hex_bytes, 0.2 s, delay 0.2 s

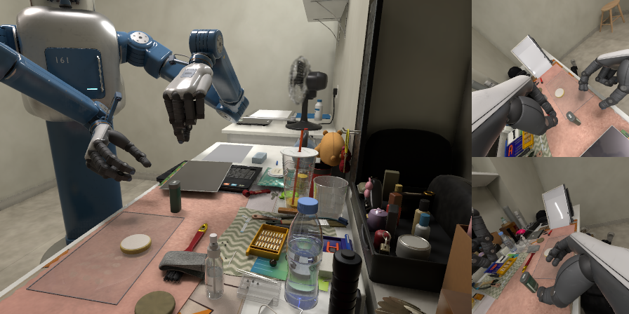R -286 266 805, 81 55 -21, -26 1 -97, 67, tips 22 22 176, 34 110 178, 9 110 178, -14 57 94, -30 56 85. L -144 171 794, 0 100 -1, 33 0 94, 0, tips 21 -57 176, 24 -74 179, 9 -63 95, -14 -59 84, -31 -58 76. Camera 1142, 0 28 96, 100 0 0

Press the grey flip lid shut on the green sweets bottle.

8007FF80180080080081C8008008008008008008008008008008008008008008007FB8017FF800800800FFF8008008007FA7F4805800800800800800800800800800
